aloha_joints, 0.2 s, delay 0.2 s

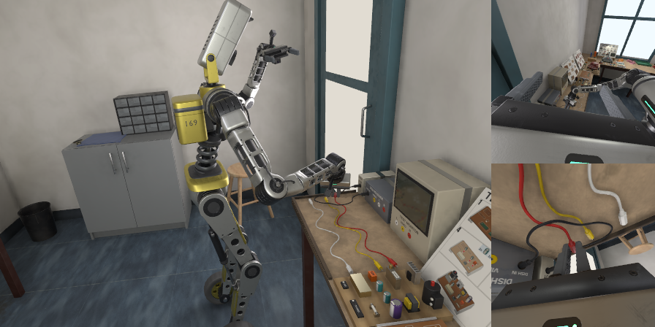R joints 14 38 -22 96 59 -70 -38, 458 -225 51, 28 42 -86, -83 56 0, 11. L joints 63 39 -13 110 -64 73 -24, 390 101 588, 10 -99 -12, -98 -8 -16, 110. Torso joints 458. Base. Camera -144 -1227 666, 21 90 -37, 96 -26 -9
[1.100, 0.677, -0.223, 1.924, -1.109, 1.272, -0.427, 1.00, 0.239, 0.669, -0.377, 1.672, 1.024, -1.218, -0.666, 0.10, 0.458, 0.000, 0.000, 0.000]

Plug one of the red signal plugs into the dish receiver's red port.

[1.100, 0.677, -0.223, 1.925, -1.109, 1.272, -0.426, 1.00, 0.152, 0.712, -0.271, 1.765, 0.920, -1.193, -0.378, 0.00, 0.458, 0.000, 0.000, 0.000]
